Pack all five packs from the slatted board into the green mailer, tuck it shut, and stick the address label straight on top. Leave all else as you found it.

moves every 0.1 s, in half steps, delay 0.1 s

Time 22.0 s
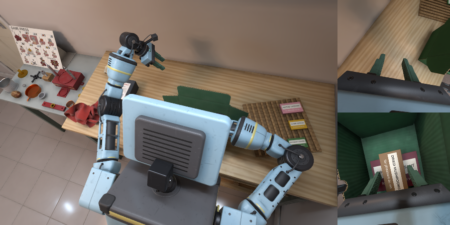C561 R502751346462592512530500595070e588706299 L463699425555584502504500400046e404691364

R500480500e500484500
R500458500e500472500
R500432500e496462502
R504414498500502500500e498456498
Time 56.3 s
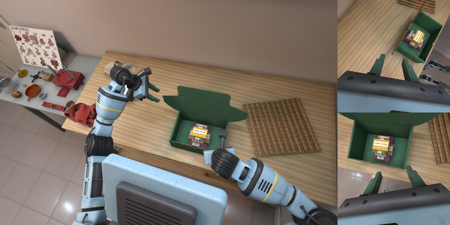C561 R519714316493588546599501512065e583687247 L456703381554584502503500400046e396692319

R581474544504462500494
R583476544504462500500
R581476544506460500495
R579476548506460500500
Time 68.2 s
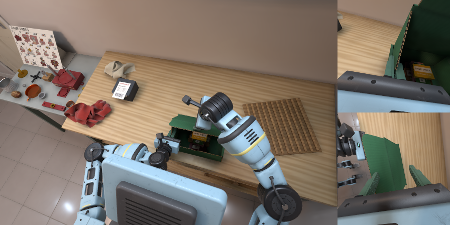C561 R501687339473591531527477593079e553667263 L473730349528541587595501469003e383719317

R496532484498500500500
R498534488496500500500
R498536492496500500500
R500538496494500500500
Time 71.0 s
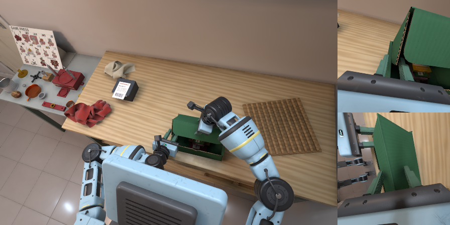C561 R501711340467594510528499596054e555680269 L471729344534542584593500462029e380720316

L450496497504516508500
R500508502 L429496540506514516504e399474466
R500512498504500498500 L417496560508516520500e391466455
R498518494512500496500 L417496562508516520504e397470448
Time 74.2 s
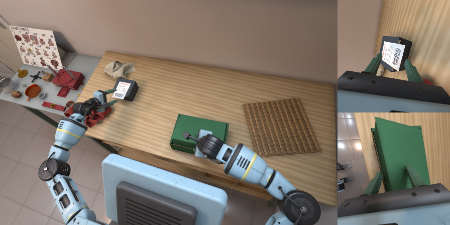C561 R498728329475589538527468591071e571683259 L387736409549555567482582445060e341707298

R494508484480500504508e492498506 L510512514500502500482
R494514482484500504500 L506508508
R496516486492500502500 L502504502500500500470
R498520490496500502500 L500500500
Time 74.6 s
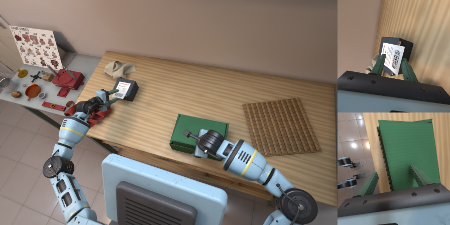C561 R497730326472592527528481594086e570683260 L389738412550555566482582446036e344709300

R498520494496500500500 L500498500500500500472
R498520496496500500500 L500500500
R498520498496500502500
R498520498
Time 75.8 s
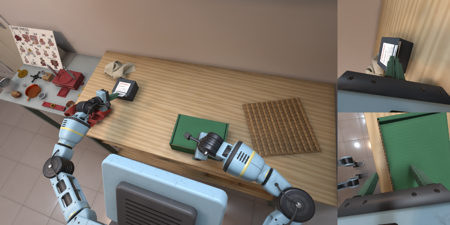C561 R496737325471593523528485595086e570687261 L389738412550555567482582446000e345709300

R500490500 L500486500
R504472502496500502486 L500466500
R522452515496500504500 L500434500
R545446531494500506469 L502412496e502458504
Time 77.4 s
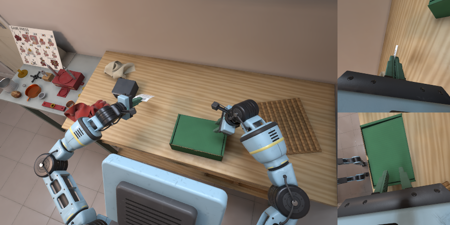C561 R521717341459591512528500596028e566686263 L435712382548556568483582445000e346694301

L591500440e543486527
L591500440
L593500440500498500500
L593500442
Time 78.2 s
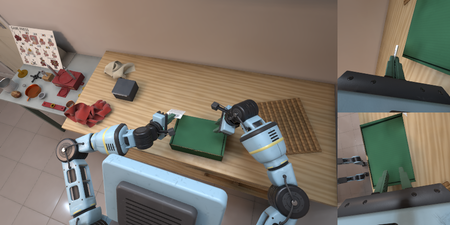C561 R520717341459591512528500596028e566686264 L476712356548555568483582445000e371688313

L591502440
L589500442e596482508
L571500452e576484502
L551500465500500500500e560490499
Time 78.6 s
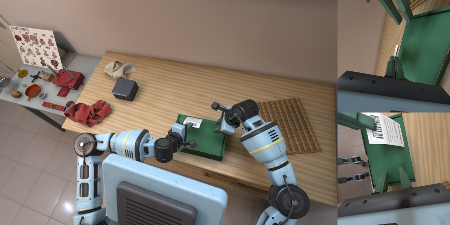C561 R520717341459591512528500596028e566686264 L496712343547555569484582445000e391684317

L526500483
hold
hold
hold
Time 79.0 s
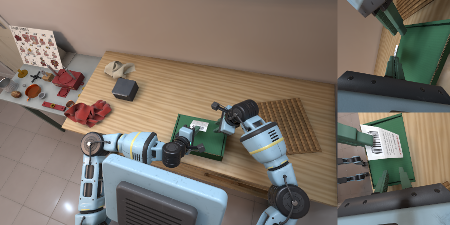C561 R520717341459591512528500596028e566686264 L500712340547556569484582445000e399683317

L502516500
L504534500500502500500
L502544496
R498502502500500500496 L498546490500502500500
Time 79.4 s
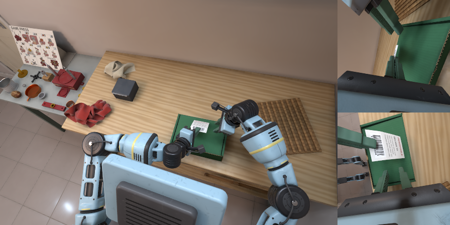C561 R520717341459591512528500596028e566686264 L501717340547556568484582445000e399685317

R484510510 L494544482
R466520519500500500489 L494540480
R445534529 L494536484
R433544538500500500485e447510535 L496534486
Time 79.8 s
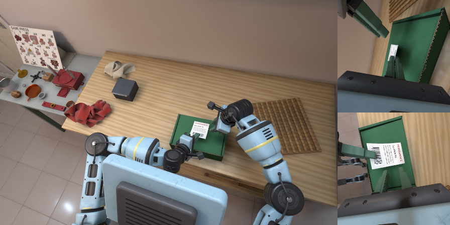C561 R515720344459591512528500596027e563687266 L500726336548556568483582445000e399690318

R435550536 L498528492e500508504
R449548529 L498522494
R472540517 L500510498
R490532506
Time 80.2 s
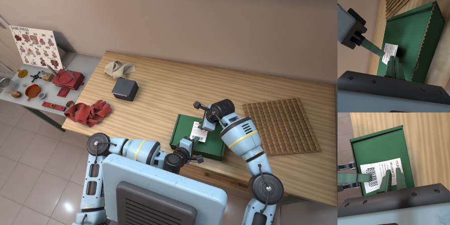C561 R502731351459591511528500596013e552690273 L499731335548555568483582445000e399693319

R500524500
R502520500
R502516500
hold
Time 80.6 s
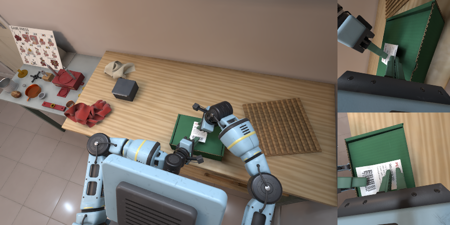C561 R502734351459590512528500596013e552693273 L499731335548555568483582445000e399693319

hold
L500502500500500500513
hold
hold
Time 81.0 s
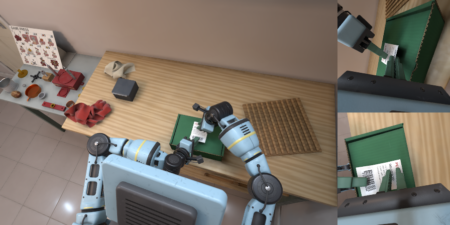C561 R502734351459590512528499596013e552693273 L499732334548555568483582445010e399694319

hold
L500498500500500500503
L492488490
L480476480500500500509
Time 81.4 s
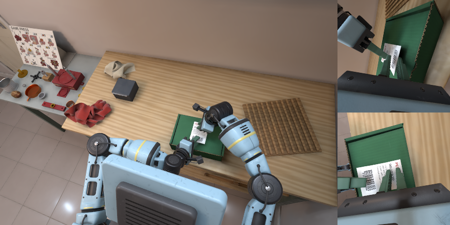C561 R502734351459590513528499596013e552693273 L499731334548555568483582445016e399694319

L464464481
R502512500 L448458491498500500513
R502498500 L430456514
R500482494498500498510 L419458536500500502513e404478482
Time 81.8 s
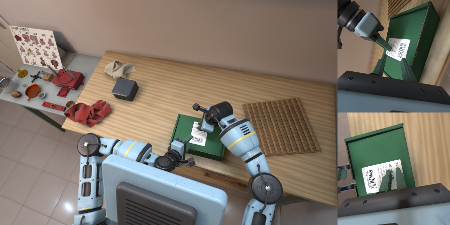C561 R502734351459590512528500596013e552693273 L489723331548555568483582445038e392689318

R489472468 L415460546e395484476
R481478438500500500508 L415460544500500500513e399492470
R483500436 L415458544
R489516452 L417460544500500500506
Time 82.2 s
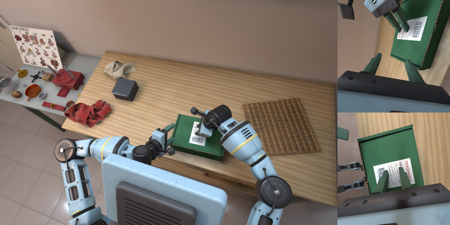C561 R499730343460591512528499596028e558690270 L470714340548556568483582445064e370686313

R493522476 L431470538
R498524492 L451478527
R500522500 L476488515
R502518500
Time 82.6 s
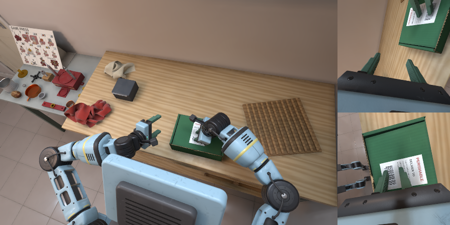C561 R498734338460591512528500596027e563691267 L457707347548556568483582445070e355687306

R500516500500500500500
R502516500500500498500 L500502502
R500516500504500498500
R500514500508500496500
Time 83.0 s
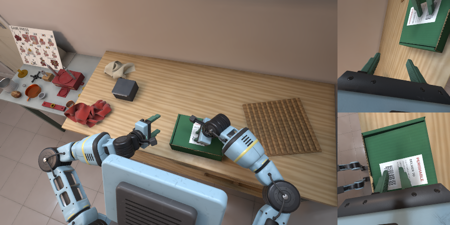C561 R498735338460590515528497596027e563692267 L457707347548556568483582445070e354687305

hold
hold
hold
hold
hold
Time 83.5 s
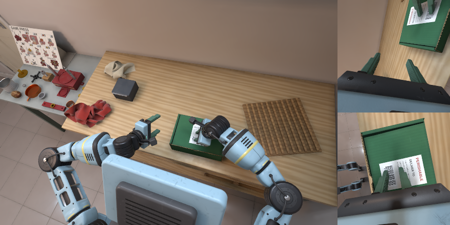C561 R498735338461590518528494596027e564691266 L457707347548556568483582445070e354687305

hold
L502502504
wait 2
L500500500
R500512500
R502492500
R506464500500500500509
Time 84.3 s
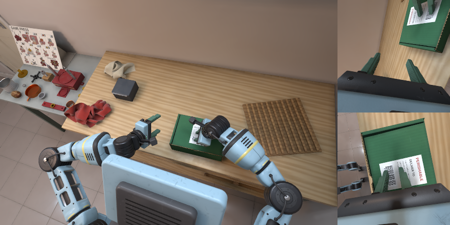C561 R498735338461590517528494596027e564691266 L457707347548556568483582445070e355688305

R524432497
R550416489500500500518
R572420484
R582432484500500500514
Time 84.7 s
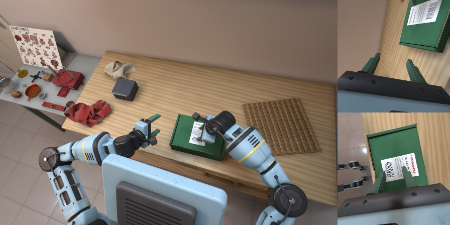C561 R504722337461590517528494596049e566686263 L457707347548556568483582445070e355687305

R588436482
R586438482500500498507
R568450484e517476474
R548464489
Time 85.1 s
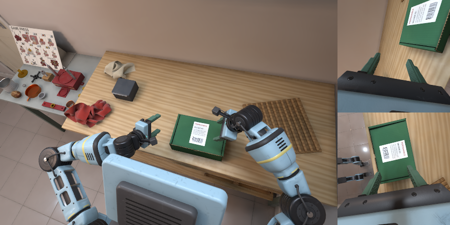C561 R523707333461590518528493596070e573681256 L457707347548556568483582445070e355688305

R526482495
hold
R500500502
hold
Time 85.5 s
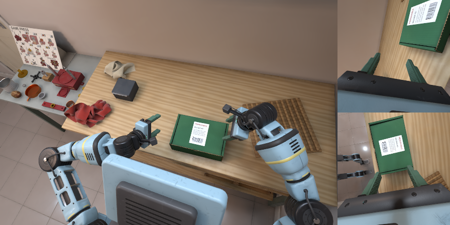C561 R529702332461590518528493596070e575679254 L457707347548556568483582445070e354687305

hold
hold
hold
hold
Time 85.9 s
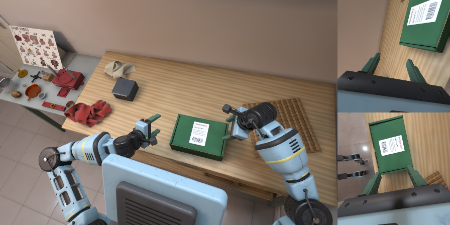C561 R529702332461591518528493596070e574679254 L457707347548556568483582445070e355687305

hold
hold
hold
hold
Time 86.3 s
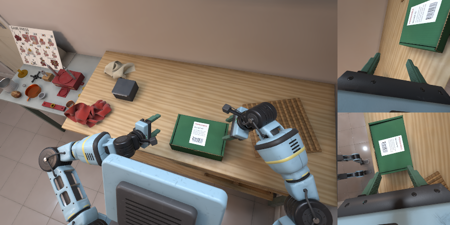C561 R529702332461591518528493596070e574679254 L457707347548556568483582445070e355687305

done
